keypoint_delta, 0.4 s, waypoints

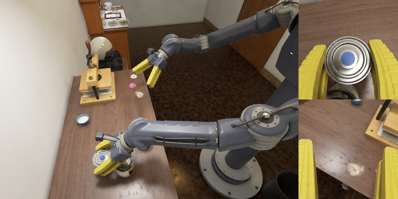R -48 538 661, -67 57 -47, -58 0 82, 110. L -200 620 260, -72 68 -12, -16 0 99, 71. Camera 684, -1 72 69, 100 1 0

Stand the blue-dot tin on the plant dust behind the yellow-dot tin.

R500500500503500496498500503 L503512479501500484501499506
